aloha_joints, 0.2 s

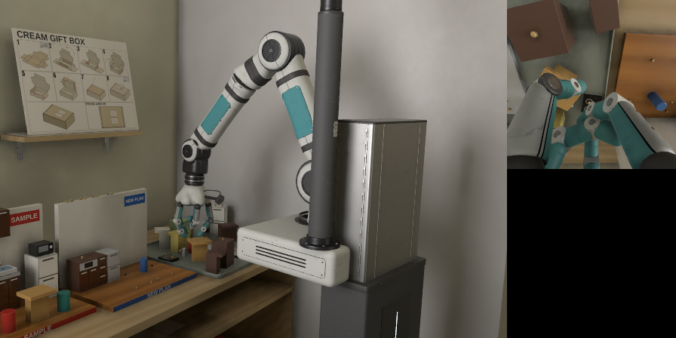R joints -7 18 122 3 38 -42, 498 63 112, 3 3 -100, 68 73 4, 33, tips 0 -25 147, -13 4 121, 14 20 147, -15 19 146, 20 7 93. Torso joints 636. Base. Camera -687 1110 534, 66 -74 -14, -74 -67 3
[-0.125, 0.307, 2.135, 0.046, 0.670, -0.730, 0.21, 0.000, -0.025, 0.147, -0.013, 0.004, 0.121, 0.014, 0.020, 0.147, -0.015, 0.019, 0.146, 0.020, 0.007, 0.093, 0.636, 0.000, 0.000, 0.000]

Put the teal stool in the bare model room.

[0.010, 0.257, 2.187, 0.020, 0.675, -0.740, 0.21, 0.000, -0.025, 0.146, -0.015, 0.005, 0.119, 0.014, 0.020, 0.147, -0.015, 0.020, 0.147, 0.020, 0.007, 0.094, 0.636, 0.000, 0.000, 0.000]
